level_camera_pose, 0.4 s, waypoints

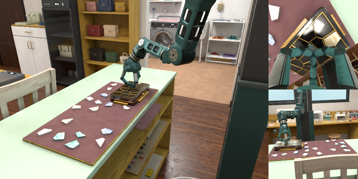R -11 445 1083, 0 100 0, 99 0 -15, 8, tips 0 -12 136, 11 6 135, -10 6 135. Base. Camera 506, 0 40 92, 100 0 0
R497611521500600500599500485008t500500500i500500500m500500500 B500500500

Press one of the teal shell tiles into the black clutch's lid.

R498615520500600500599500485007t500501500i500499501m500499501
